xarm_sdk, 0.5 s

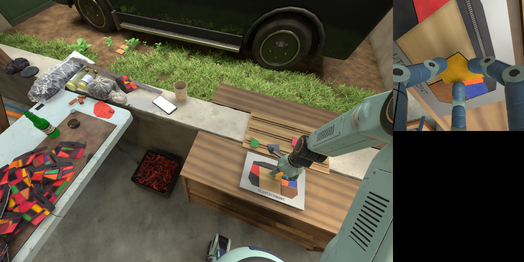R 409 5 72, 2 0 -100, 67 -75 1, 30, tips 0 -24 146, 19 11 145, -20 12 146. Base. Camera 33 239 808, 49 22 -84, 42 -91 0
arm.set_servo_cartesian([409.0, 5.0, 72.1, 179.2, -0.5, 41.8])
arm.set_gripper_position(181)
arm.move_thumb(0.0, -24.5, 145.9)
arm.move_index(18.8, 10.6, 145.3)
arm.move_middle(-20.0, 11.9, 146.4)
base.move(0.0, 0.0, 0.0)

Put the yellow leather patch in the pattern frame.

arm.set_servo_cartesian([357.9, 43.2, 47.8, 179.7, -0.6, 41.0])
arm.set_gripper_position(95)
arm.move_thumb(0.0, -21.8, 145.0)
arm.move_index(15.7, 9.0, 143.8)
arm.move_middle(-15.7, 9.2, 144.7)
